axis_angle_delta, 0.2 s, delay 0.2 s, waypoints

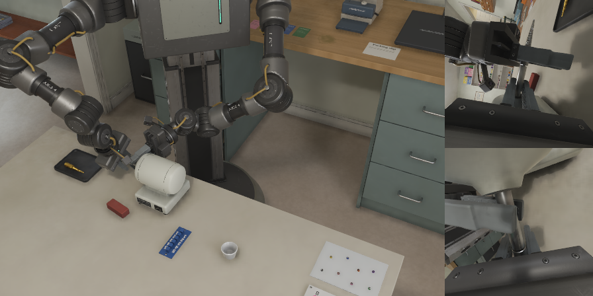R 377 -287 848, -34 31 -89, 66 -59 -46, 23. L 435 -262 895, 54 -83 -17, -13 12 -99, 14. Base. Camera 1548 -199 1876, -74 14 -66, 21 98 -3

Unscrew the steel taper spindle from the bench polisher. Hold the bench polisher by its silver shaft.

right position: 0.8 -0.8 3.2; rotation: 0.70 0.72 -0.03 4.4; gripper: 2.1
left position: 0.0 0.0 -0.1; rotation: 0.68 -0.06 0.73 0.1; gripper: 0.0
base: 0.0 0.0 0.0
